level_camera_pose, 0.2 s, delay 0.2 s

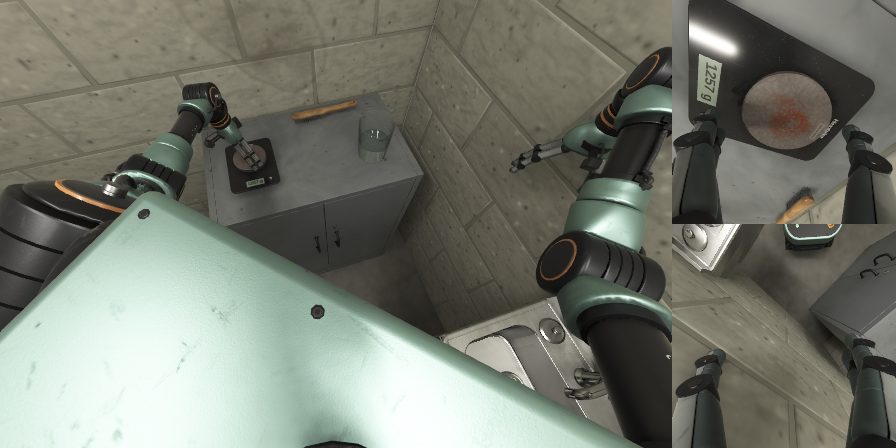R 492 479 358, 0 100 0, -88 0 47, 126, tips 0 -75 146, 12 74 147, -12 74 147. L -309 678 610, 15 98 12, -62 0 79, 126, tips 0 75 146, 12 -77 147, -12 -74 147. Camera 1641, 0 90 44, 100 0 0
R623620340500600500412500547126t500500500i500500500m500500500 L423669402515598512438500579126t500500500i500500500m500500500

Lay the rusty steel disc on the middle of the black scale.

R623620339 L425652395515598511438500579126i500501500m500501500
